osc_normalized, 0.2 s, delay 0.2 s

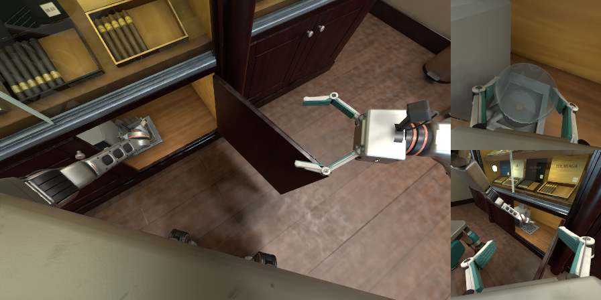R 565 -117 680, 5 94 -33, 97 3 23, 144. L 670 623 240, 45 68 -58, 83 -55 0, 118. Camera 340 13 1026, 37 9 -93, 23 -97 0

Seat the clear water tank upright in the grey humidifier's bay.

[0.000, 0.000, 0.000, 0.000, 0.000, 0.000, -1.00, -0.001, 0.000, -0.004, 0.000, 0.000, 0.000, -0.94]
